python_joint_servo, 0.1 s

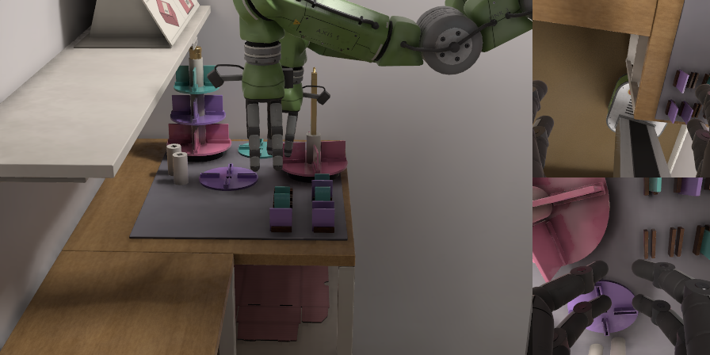R joints -20 -6 35 70 141 114 63, 490 -58 100, 12 1 -99, -16 99 -1, 20, tips 18 -19 146, 18 17 146, -18 18 146, -18 -18 146. L joints 16 -31 82 60 124 143 -145, 431 302 231, 0 0 -100, 30 -95 0, 126, tips 18 74 147, 18 -74 147, -18 -74 147, -18 74 147. Torso joints 845. Base. Camera 88 1607 721, 23 -90 -37, -97 -25 -1
right.servo_j([-0.346, -0.107, 0.618, 1.228, 2.453, 1.990, 1.100])
right.gripper.move(0.020)
right.move_thumb(0.018, -0.019, 0.146)
right.move_index(0.018, 0.017, 0.146)
right.move_middle(-0.018, 0.018, 0.146)
right.move_ring(-0.018, -0.018, 0.146)
left.servo_j([0.288, -0.548, 1.440, 1.040, 2.156, 2.503, -2.539])
left.gripper.move(0.126)
left.move_thumb(0.018, 0.074, 0.147)
left.move_index(0.018, -0.074, 0.147)
left.move_middle(-0.018, -0.074, 0.147)
left.move_ring(-0.018, 0.074, 0.147)
torso.move(0.845)
base.move(0.000, 0.000, 0.000)

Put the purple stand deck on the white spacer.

right.servo_j([-0.268, 0.151, 0.480, 0.985, 2.537, 1.868, 1.056])
right.gripper.move(0.022)
right.move_thumb(0.018, -0.019, 0.147)
right.move_index(0.018, 0.019, 0.147)
right.move_middle(-0.018, 0.019, 0.147)
right.move_ring(-0.018, -0.019, 0.147)
left.servo_j([0.289, -0.550, 1.441, 1.040, 2.156, 2.505, -2.541])
